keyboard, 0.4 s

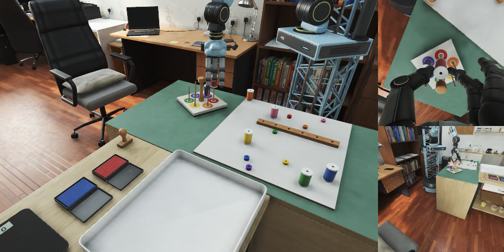R 114 455 1109, 0 100 -3, -5 -3 -100, 26, tips 0 -26 175, 30 94 176, 0 23 177, -30 95 176. Base. Camera 1390, -1 56 83, 100 2 0

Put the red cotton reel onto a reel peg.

> f11 s1 x15 thumb 0 -3 1 middle 0 4 3
